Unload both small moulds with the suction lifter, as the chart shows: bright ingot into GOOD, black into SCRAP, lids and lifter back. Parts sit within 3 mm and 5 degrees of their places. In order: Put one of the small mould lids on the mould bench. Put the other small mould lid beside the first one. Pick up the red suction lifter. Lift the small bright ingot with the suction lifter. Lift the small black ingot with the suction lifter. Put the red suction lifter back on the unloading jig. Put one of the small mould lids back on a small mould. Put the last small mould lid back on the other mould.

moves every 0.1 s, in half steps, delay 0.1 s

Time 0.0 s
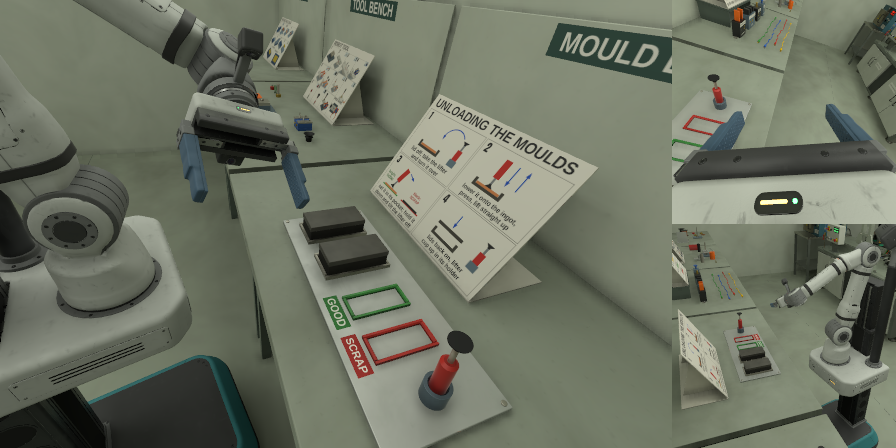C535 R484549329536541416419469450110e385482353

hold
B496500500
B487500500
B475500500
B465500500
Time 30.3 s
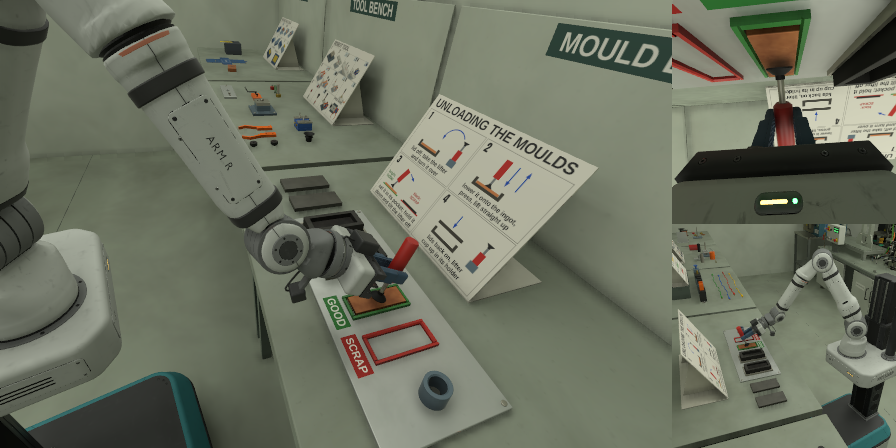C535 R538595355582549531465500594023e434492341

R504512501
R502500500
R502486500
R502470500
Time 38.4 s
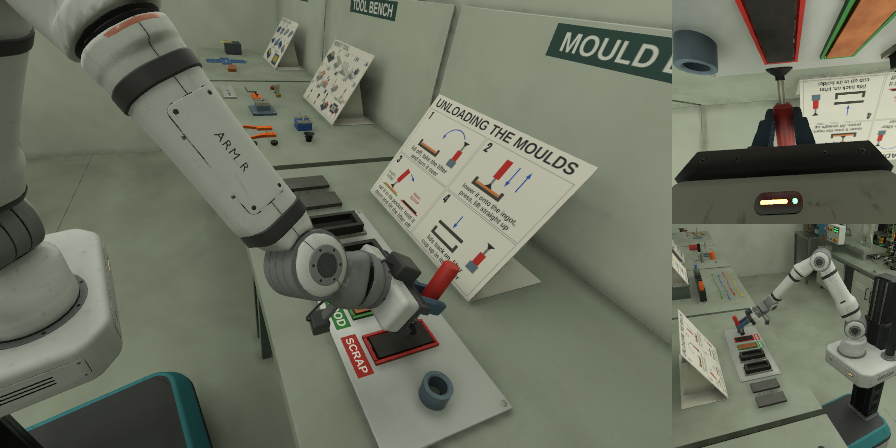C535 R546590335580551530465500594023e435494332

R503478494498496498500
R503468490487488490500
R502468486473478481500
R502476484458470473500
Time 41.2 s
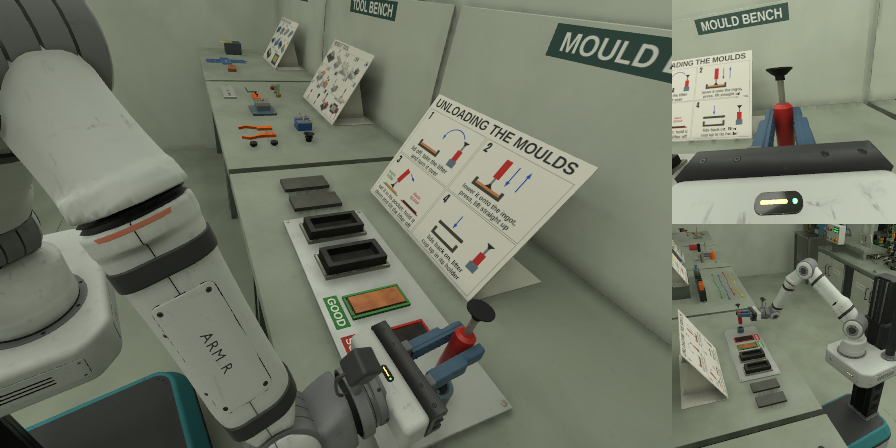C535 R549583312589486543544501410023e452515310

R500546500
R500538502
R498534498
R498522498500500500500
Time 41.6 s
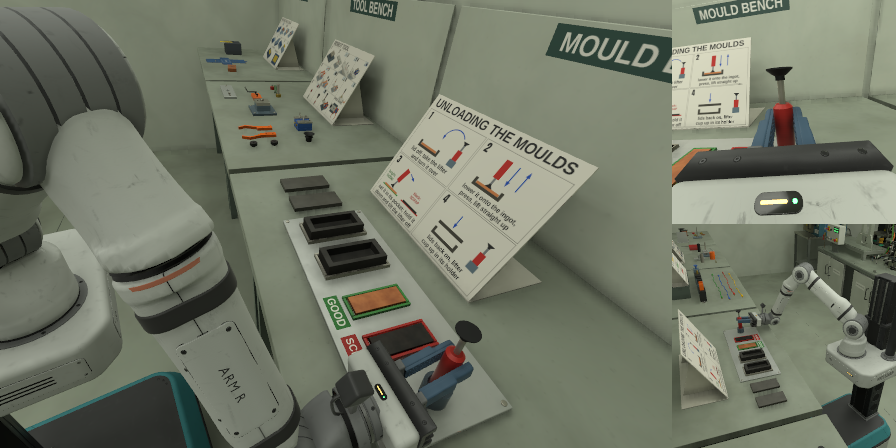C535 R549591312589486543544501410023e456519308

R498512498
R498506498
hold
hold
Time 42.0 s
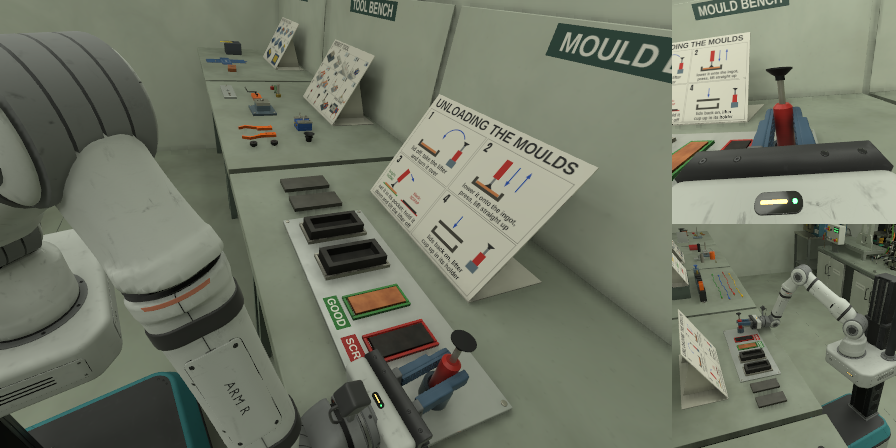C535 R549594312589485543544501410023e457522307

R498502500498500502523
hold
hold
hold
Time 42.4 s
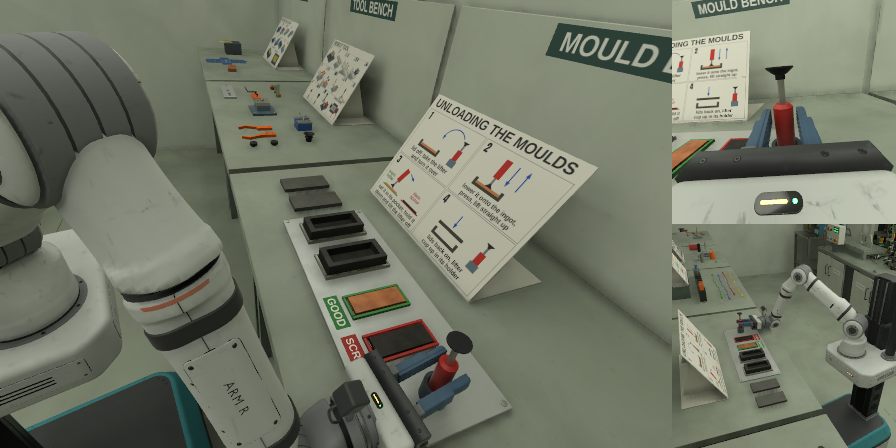C535 R549595312589486543544500410041e457522307

R500498500
hold
R496498497
R487496494
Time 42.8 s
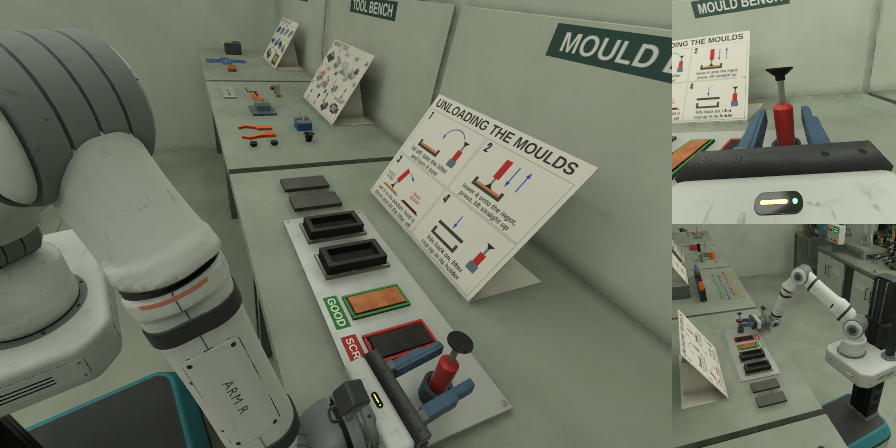C535 R549594312589486543544501410046e457521307

R474490487
R457484481
R443472483500500500532
R436456492
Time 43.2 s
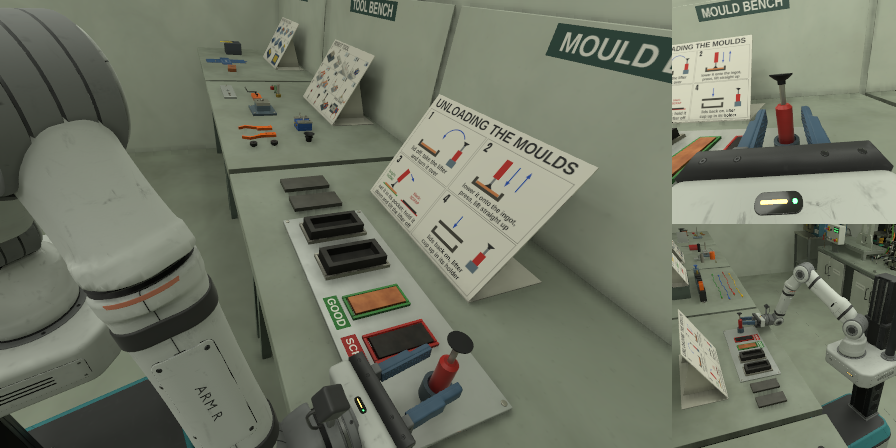C535 R541591309589486543543501410049e452517305

R439446510507498505500
R446446531514500516500
R456460552524500529500
R467480569536502544500
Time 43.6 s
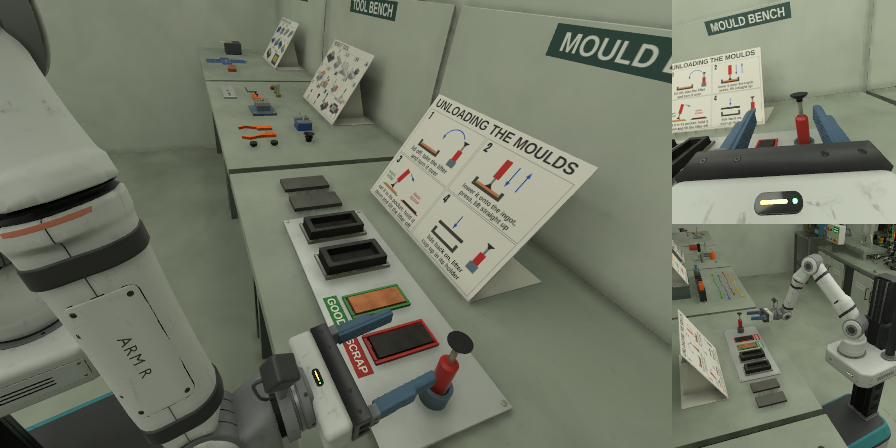C535 R529581315591492542542514411078e440503311

R476498578547504554500
R477506586552508558500
R475510590554512559500
R476510592554514559500
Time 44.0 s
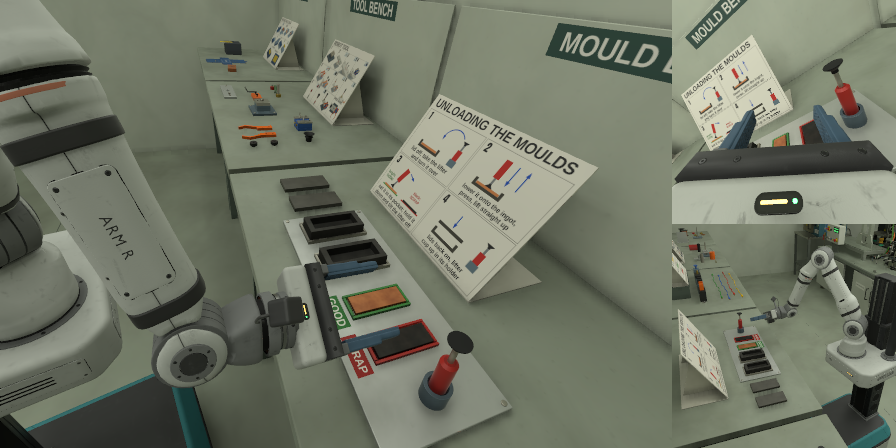C535 R524582332591515538523559422078e430492326

R474510594554516558500
R472508596556520557500
R472508596556524557500
R472508596554528556500
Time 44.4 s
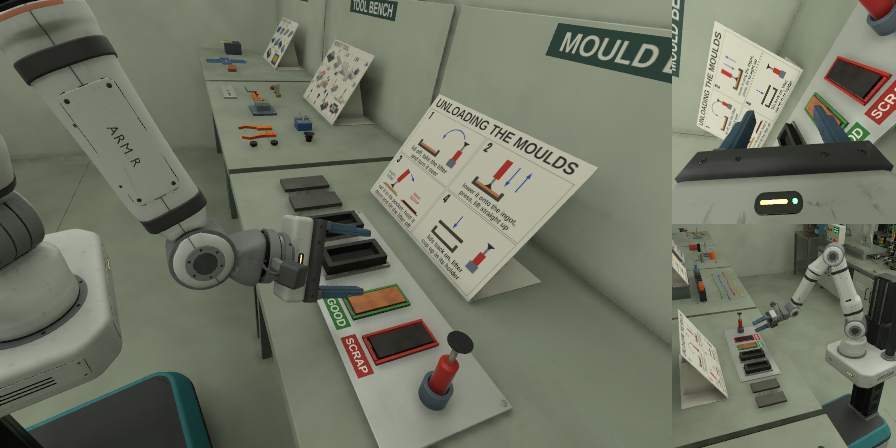C535 R518584351586537535483586452078e418485339

R471508599553532554500
R471508601551536554500
R471508599551538552500
R471506599549540550500
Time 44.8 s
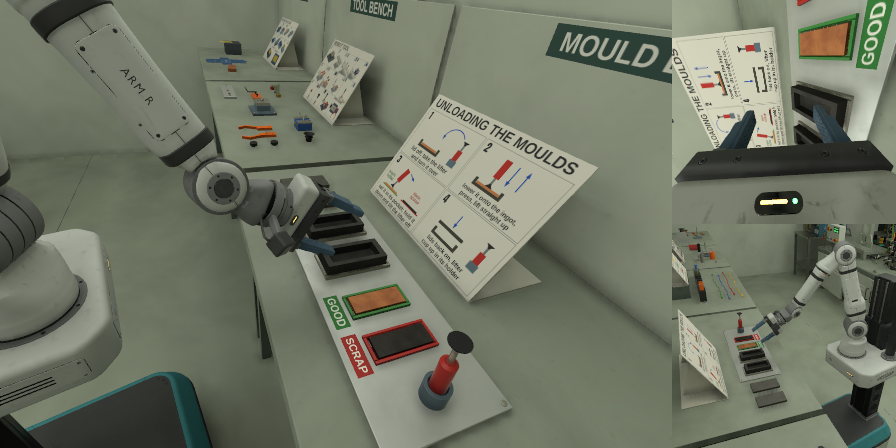C535 R512586372577556532443582494078e408482347

R469508599547544550500
R469506599543548549500
R470508597540552547500
R470508595538552545500
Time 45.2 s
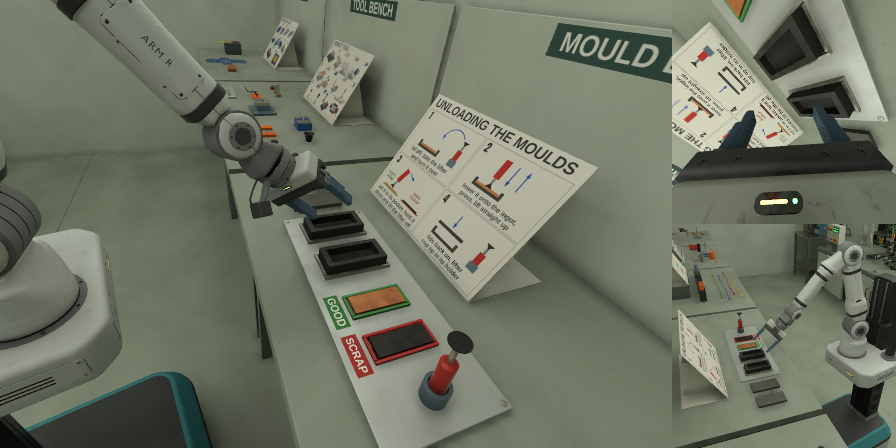C535 R506587392565571527425553540078e405481352

R470508593534554544500
R468508593530558543500
R470510593528560541500
R471516590525560539500
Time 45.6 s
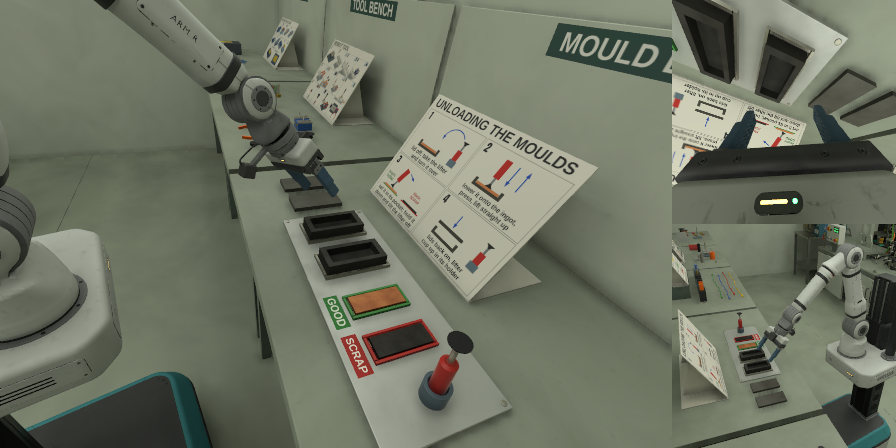C535 R501588408553582521436523573078e407482358

R477524584521554534500
R488542576513540524500
R498558565508524515500
R507570552505510505500
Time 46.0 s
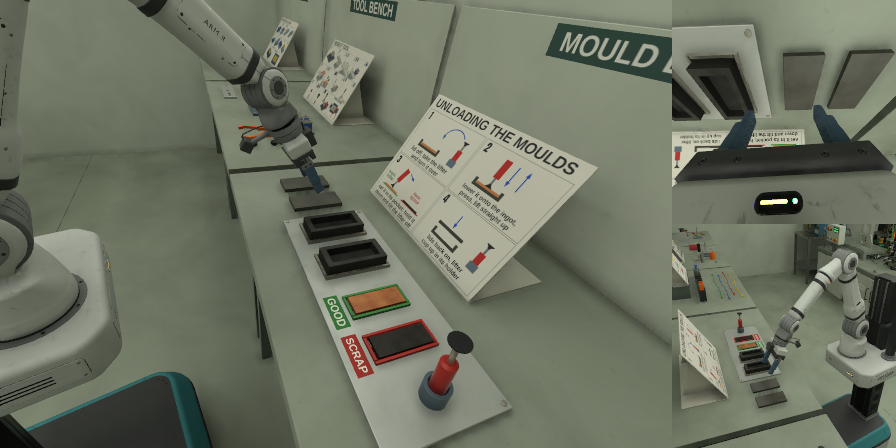C535 R497595425541590515462502592078e413486368

R509562537
R505544522502500500500
R503524510
hold
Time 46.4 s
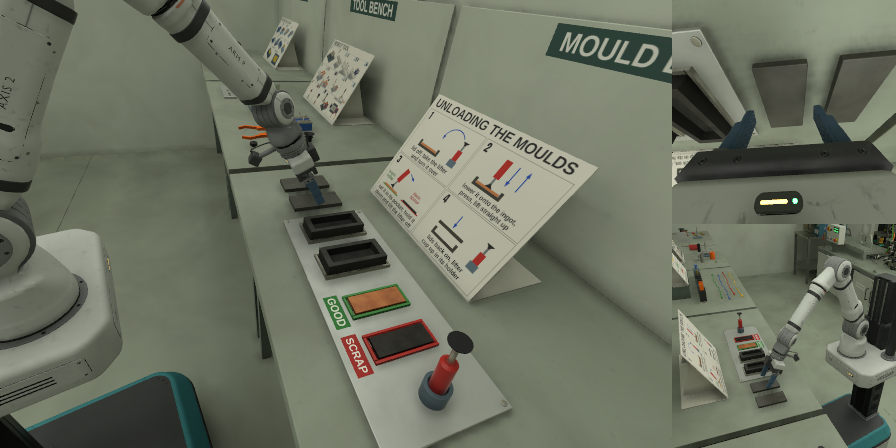C535 R498606432540590515465500594078e421492377

hold
hold
hold
R502504502
R504510501
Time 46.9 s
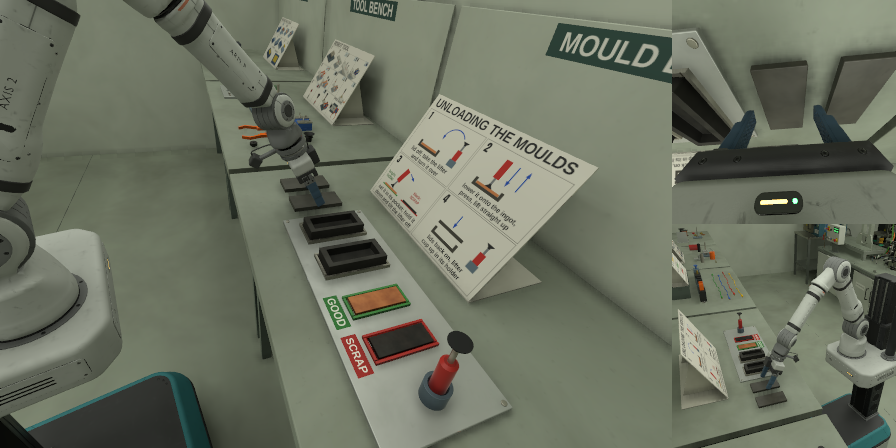C535 R499607432540590516465500594078e422493378

R506518503
R506522503
R506520501
R504512501
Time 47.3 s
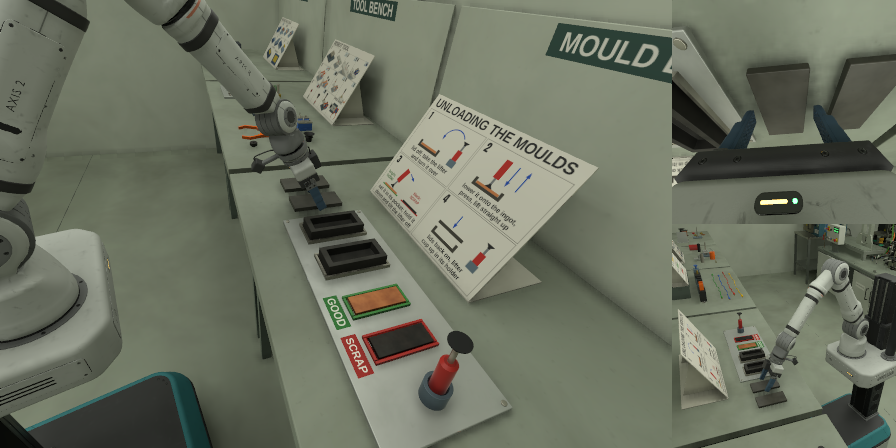C535 R500610433540590516465500594078e424494379

R502504500
hold
R500500500
R500500500500500500475
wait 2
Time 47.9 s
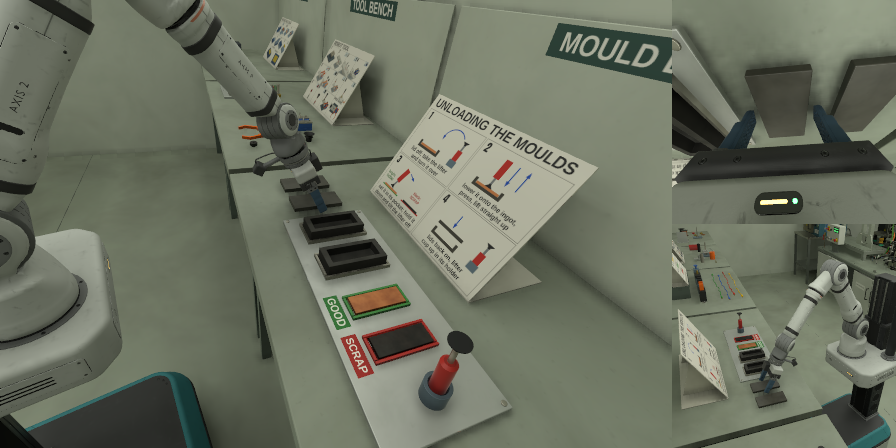C535 R500611433540590516465500594078e425495380

hold
hold
hold
hold
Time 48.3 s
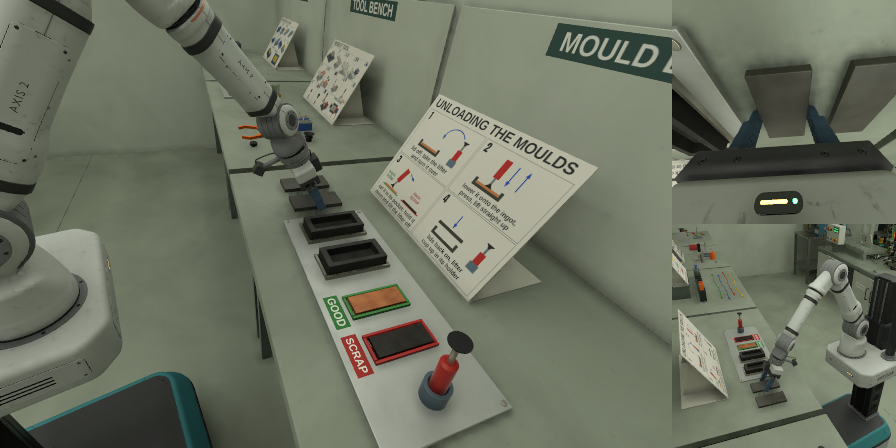C535 R500611433540590516465500594060e425495380

hold
R500488498500500500490
R501476494
R509454477
R518438453
R530440423
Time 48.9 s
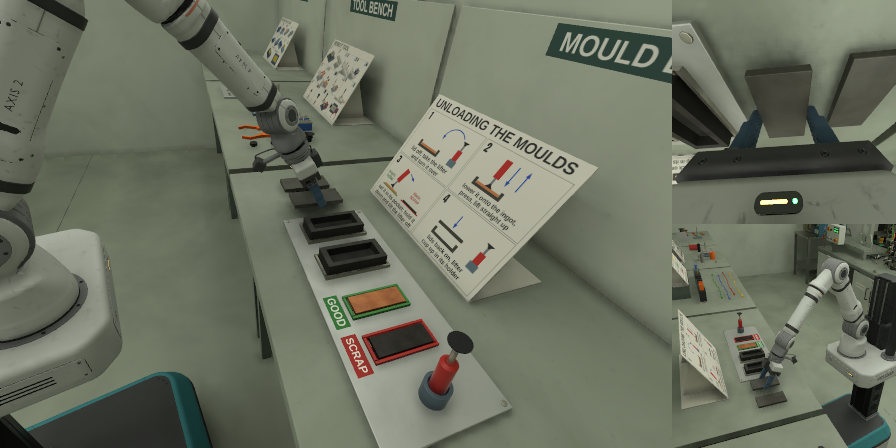C535 R501607431540590516464500593059e423493377

R538456402
R539482398
R534500407
R523510432
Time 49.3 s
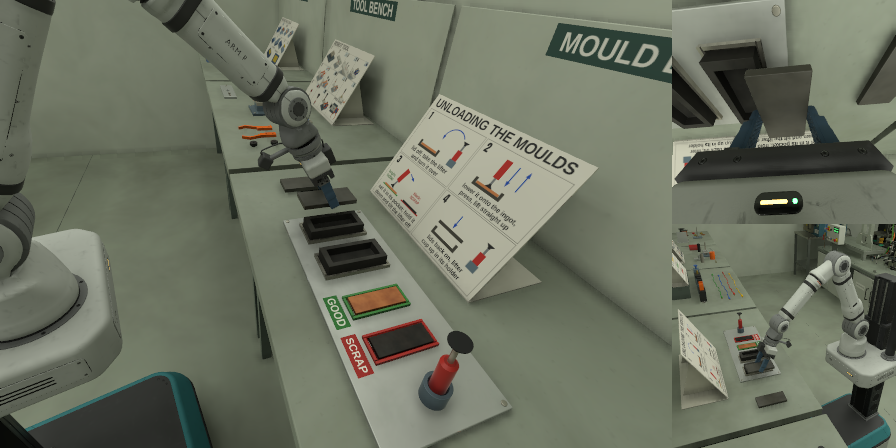C535 R508598413540590516464499593059e421489367

R515510460
R506504483
hold
R500498498
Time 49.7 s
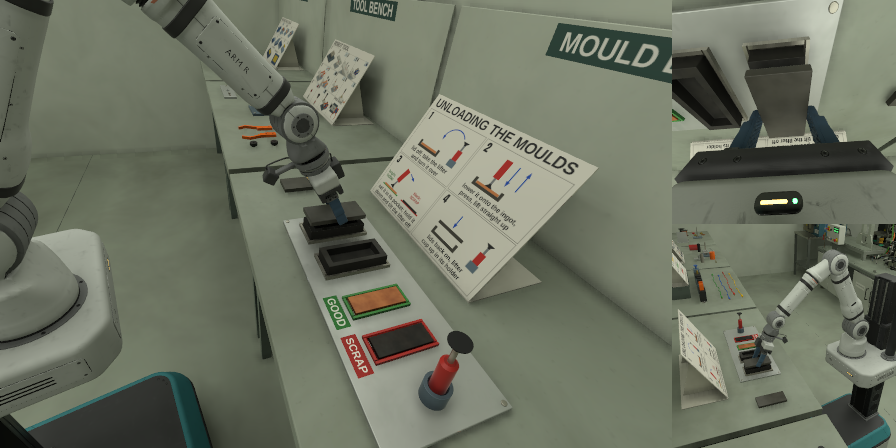C535 R512600403540590516464499593059e423489363

hold
R500500500
R500504500
R500508500
R500512500
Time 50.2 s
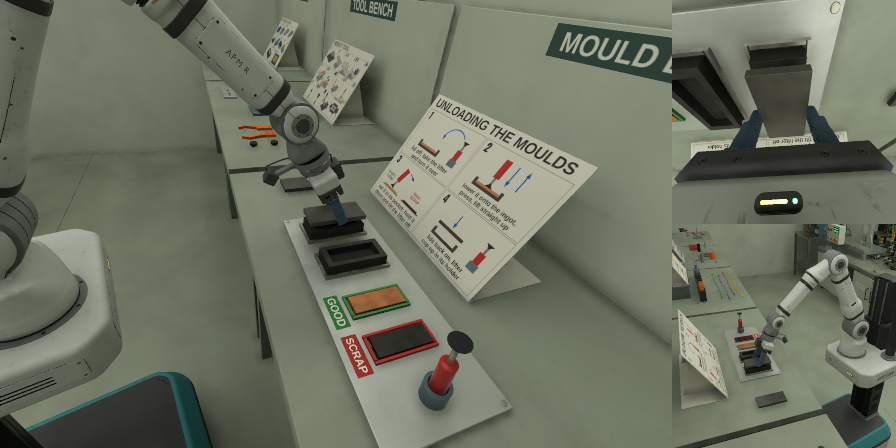C535 R512601403540590516464499593059e423489363

R500514500
R498512500
R498508500
hold
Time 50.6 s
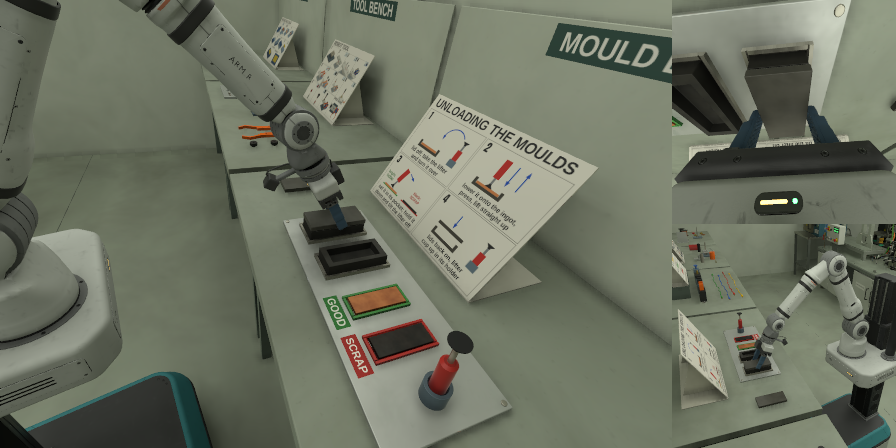C535 R512603403540590516465499593059e425490364

hold
R500502500500500500519
hold
hold
hold
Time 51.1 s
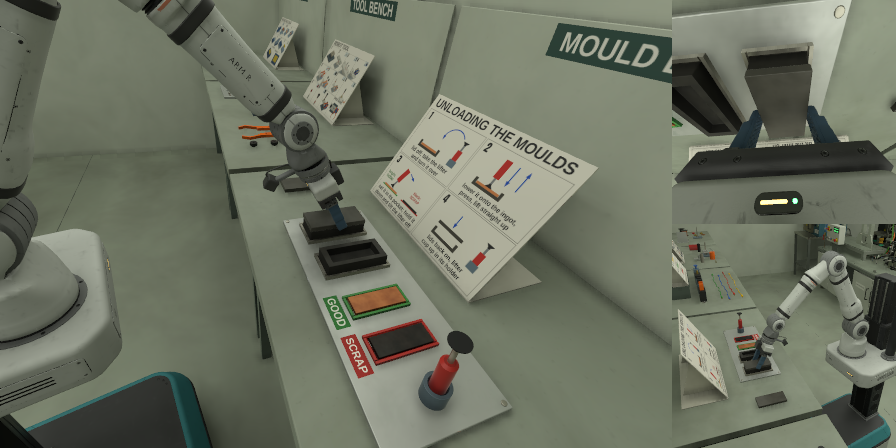C535 R512603403540590516464499593059e425490364

hold
R500500498
R498494500
R496484503
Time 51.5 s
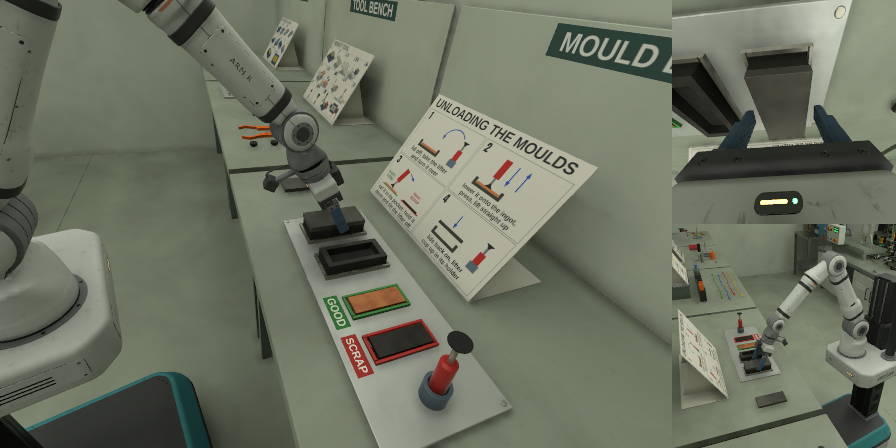C535 R512604403540590516464499593078e425490364

R490472515
R480464535
R466470563
R455484591
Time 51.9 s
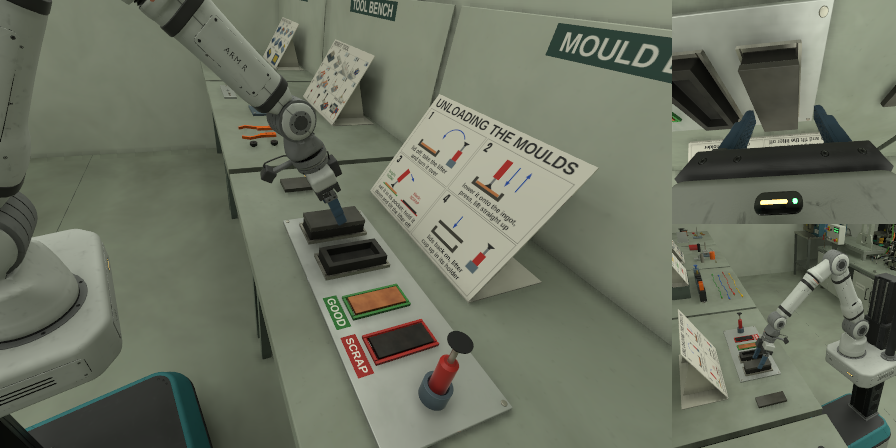C535 R509598408540590516465499594078e420488365

R448498612
R445504620500500498500
R445510620
R449518618
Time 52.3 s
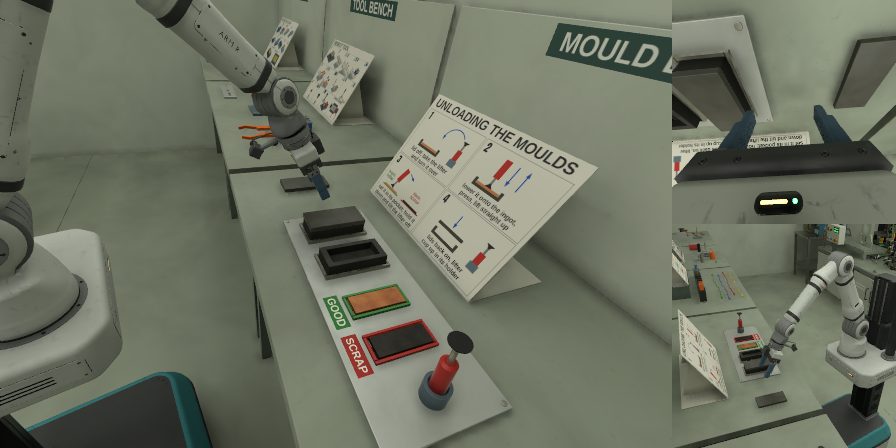C535 R498597431541590515465501594078e417489375

R461528606
R473536586
R484536561
R493528535
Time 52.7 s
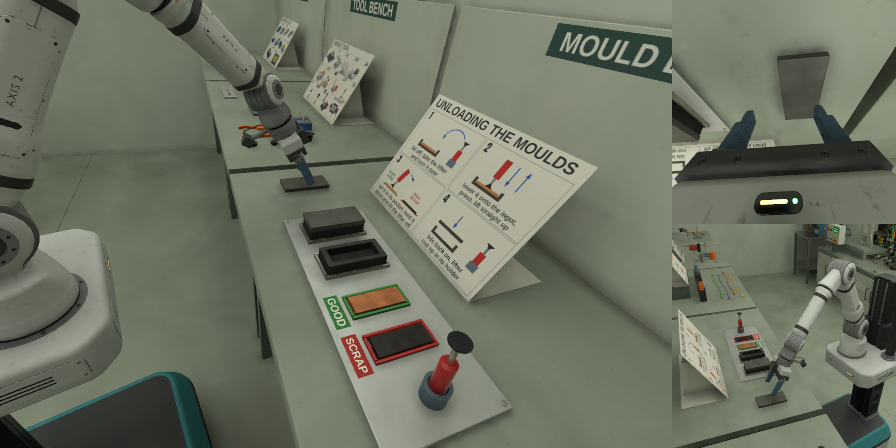C535 R491602449542590515465501594078e418494385

R500516516
R501506504
hold
hold
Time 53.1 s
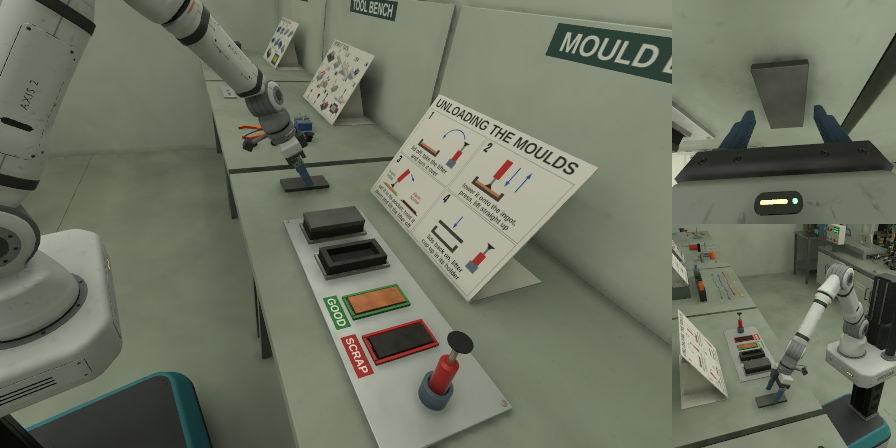C535 R490606454541590515465500594078e420497389

hold
R502504500
R502510502
R504518503
R506522503
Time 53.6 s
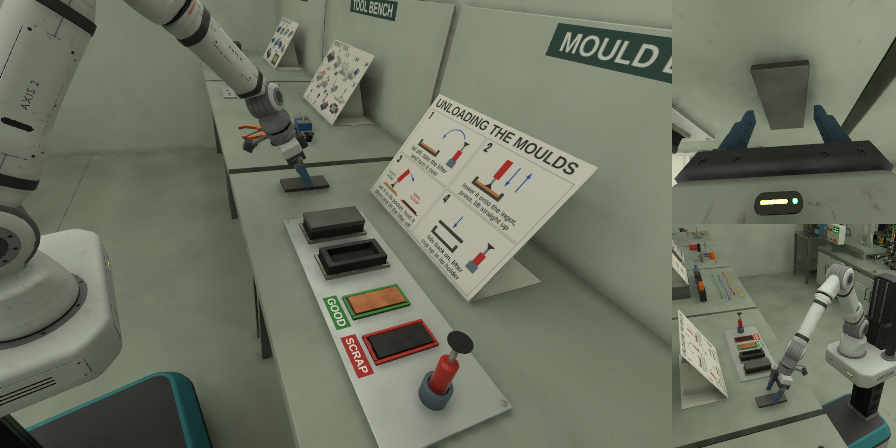C535 R491608454541590516465500594078e421497390

R506520503
R504512501
R502506502
R502502500502500498500
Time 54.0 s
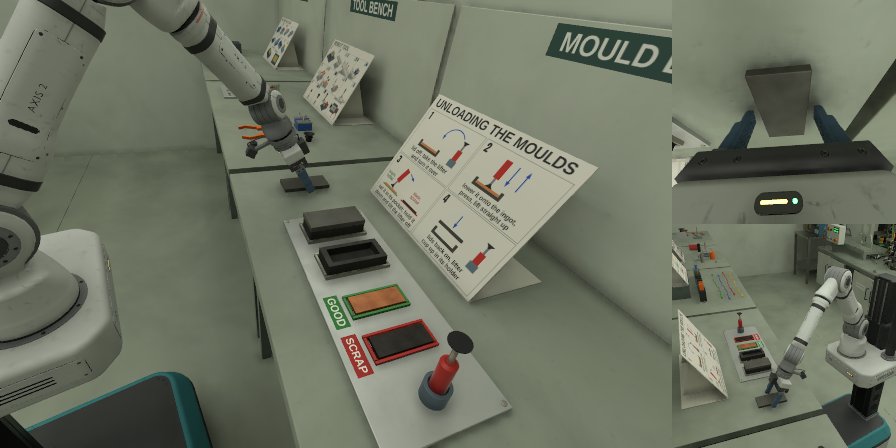C535 R492611455541590515465500594078e422499391

hold
R500498500500500500474
hold
hold
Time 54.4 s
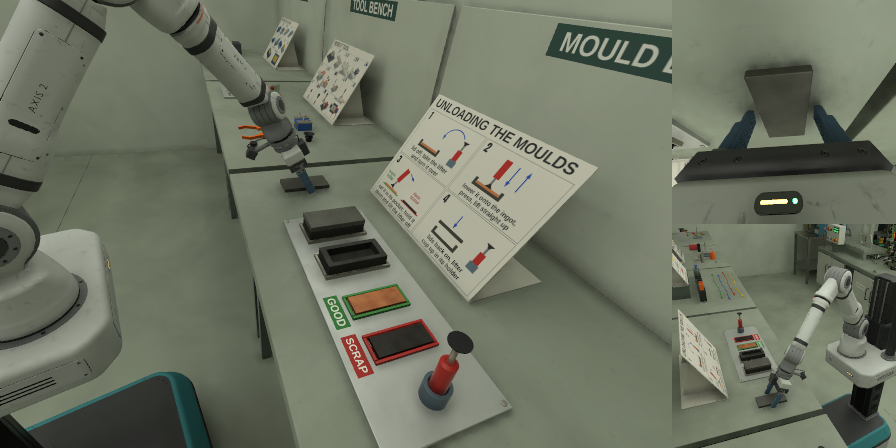C535 R492611455542589516465500594076e422499391

hold
hold
hold
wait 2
R500490498500500500490
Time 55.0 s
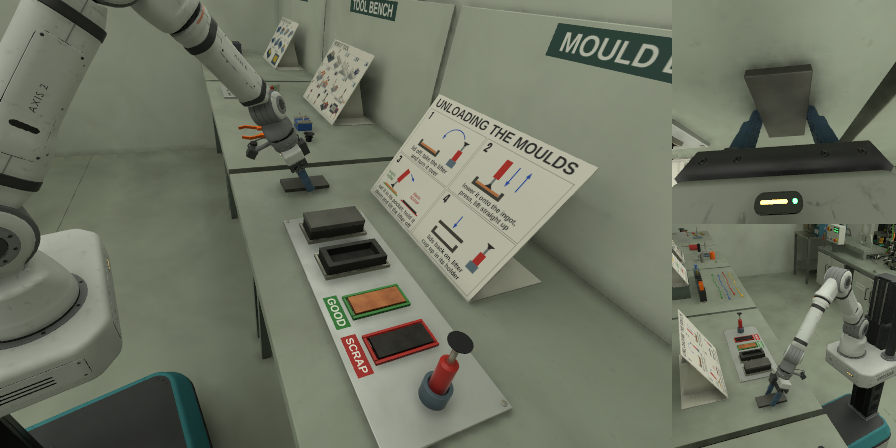C535 R492611455542589516465500594060e422499391

R501476494
R509454477
R518438455
R529436426
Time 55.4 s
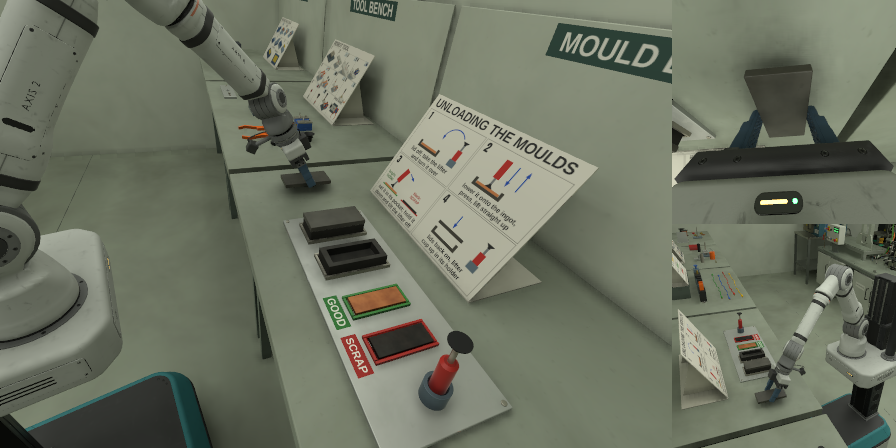C535 R494603450542589516465500594059e420495386

R536444405
R542462390
R545480383
R547494379
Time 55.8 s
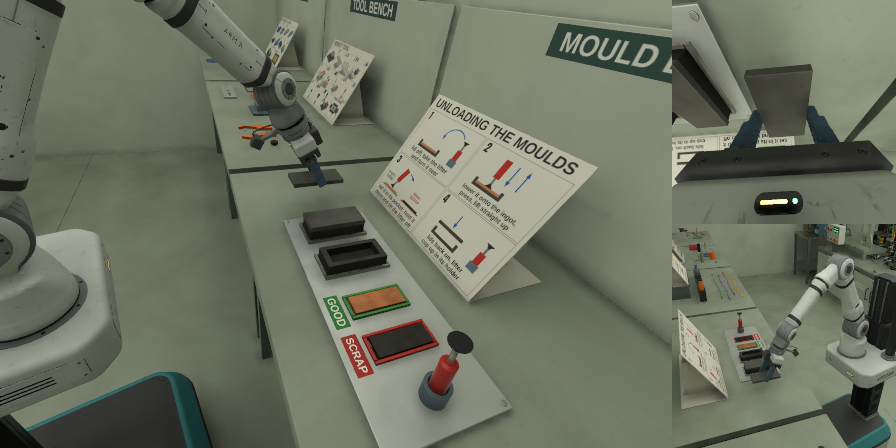C535 R502595429541590516464499593059e419489372

R546498377
R546498377
R546498377
R547500379
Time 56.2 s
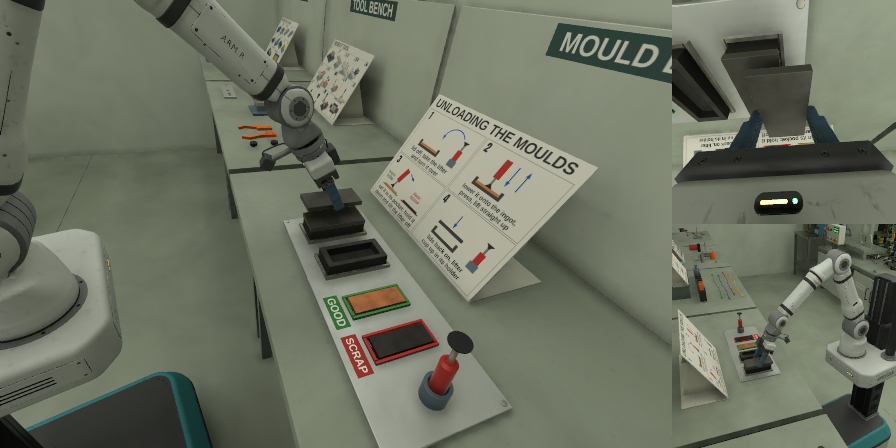C535 R512595404541590516464499593059e420487362

R545504381
R539510396
R531518413
R521520443
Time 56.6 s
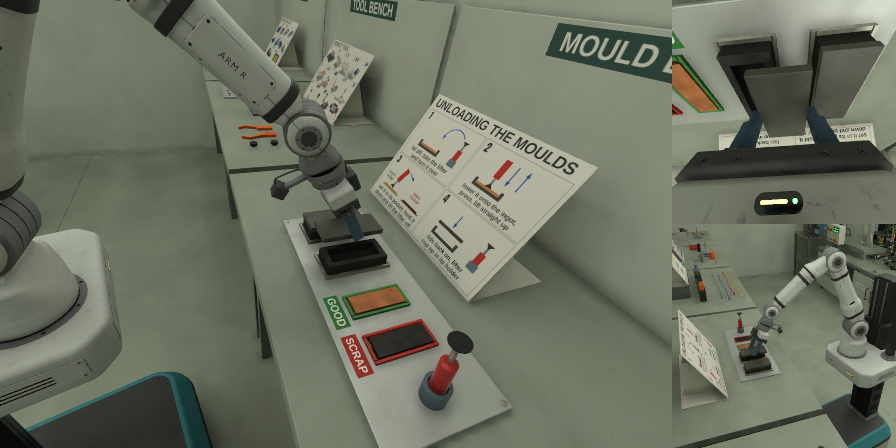C535 R520598382541590516464499593059e425488355

R512518466
R504510485
hold
R500498500
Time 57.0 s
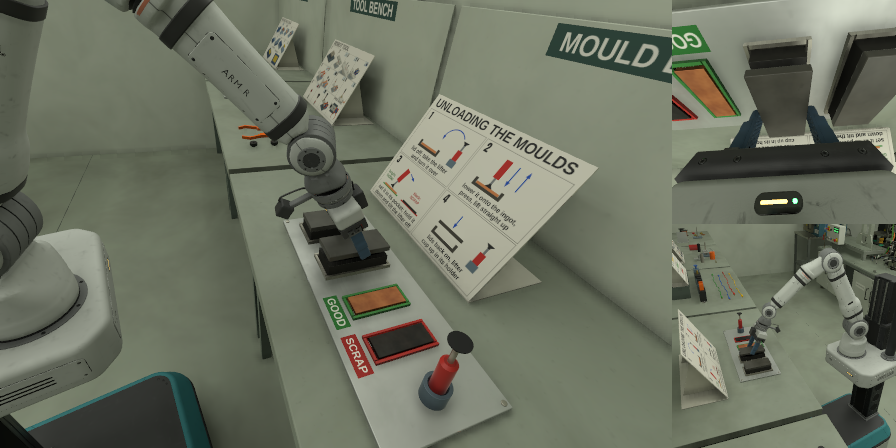C535 R522600377542590516464500593059e427489354

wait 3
R500502500
R500508500
R500514500
R500514500
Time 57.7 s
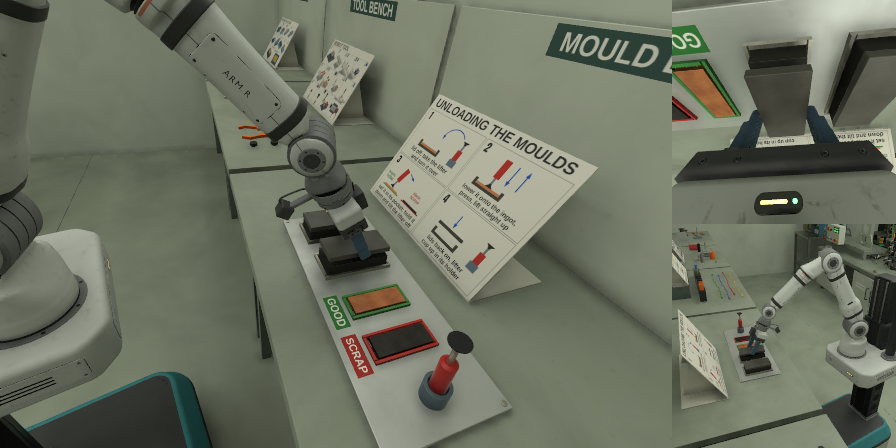C535 R522601378541590516465500593059e428489354

R500510500
R498506500
hold
hold
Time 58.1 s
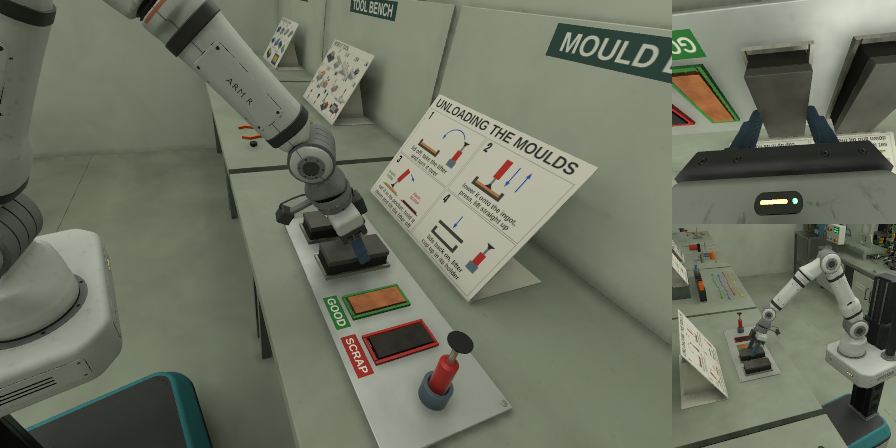C535 R522603378542590516465500593059e429490354

R500502500
hold
R500502500500500500519
hold
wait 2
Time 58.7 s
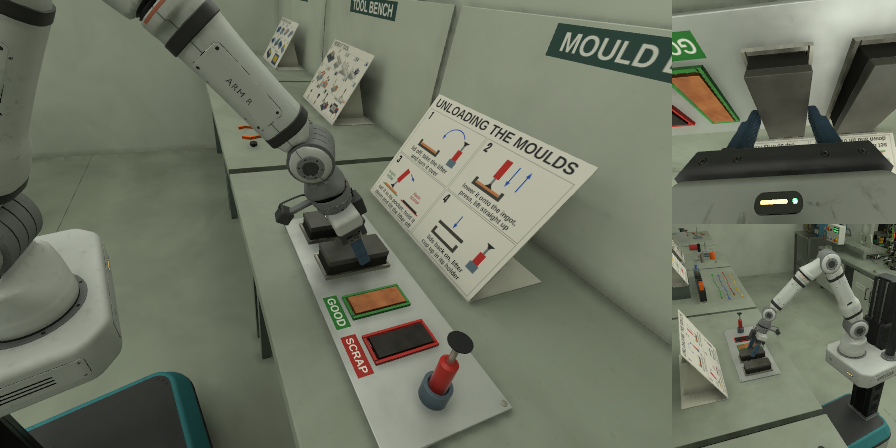C535 R522604378542590516465500594073e429490354

hold
hold
R500498500500500500532
R498492498
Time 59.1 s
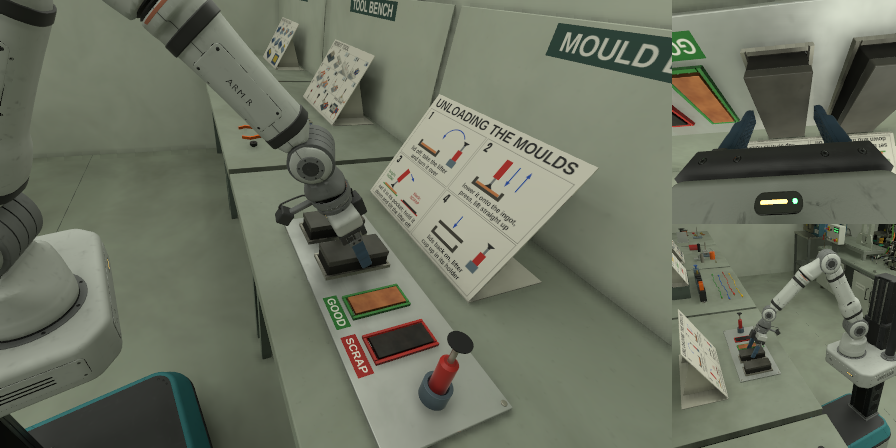C535 R522604378542590516465500594083e429490354

R494480497
R483462490
R471448482
R454436470
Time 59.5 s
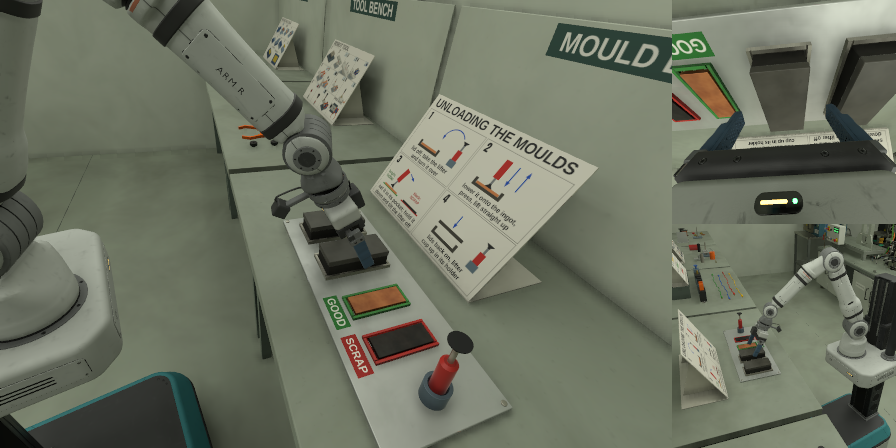C535 R518597376542589516465500594110e422487352

R440430461
R436434456
R440444457
R456460469500500500500
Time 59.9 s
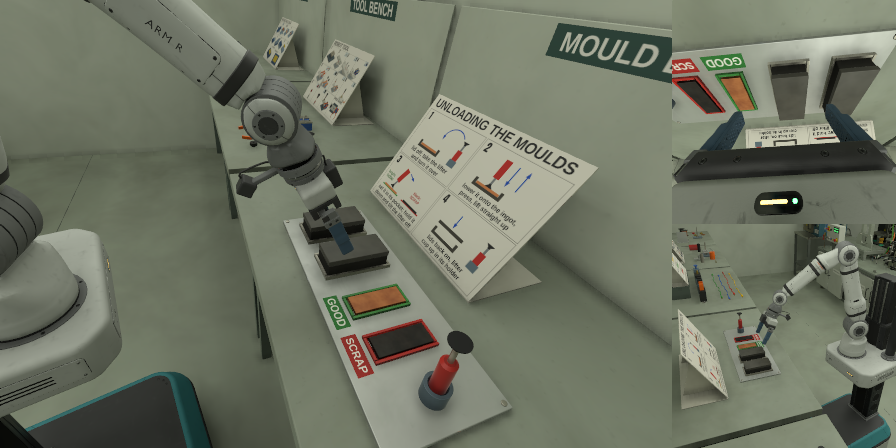C535 R507585368542589516465500594110e409482348

R471474482
R487490492
R496498497
hold
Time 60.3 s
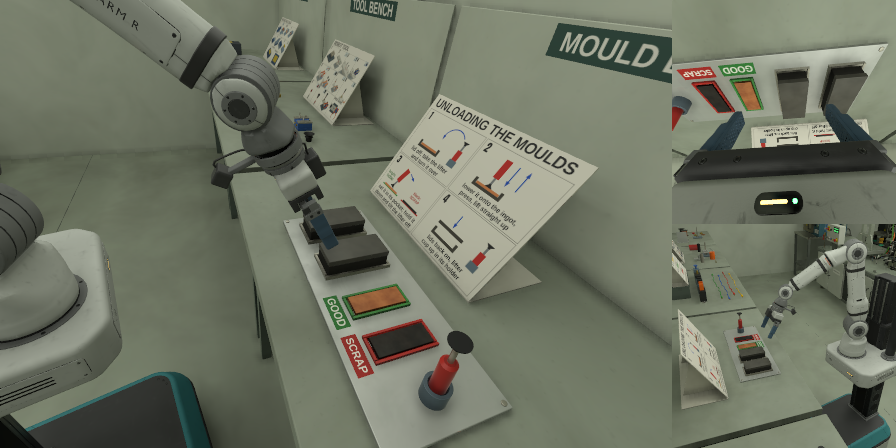C535 R502580365542589516464500593110e399480346

hold
hold
hold
hold
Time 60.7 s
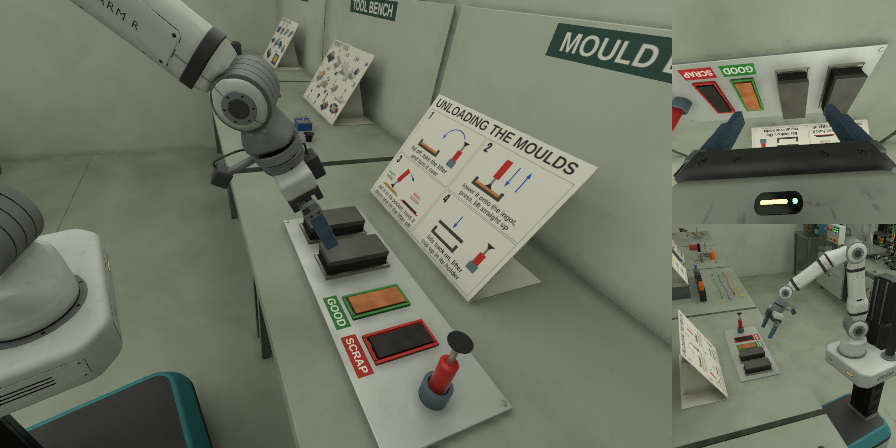C535 R502580365542589516465500594110e399480346

hold
hold
hold
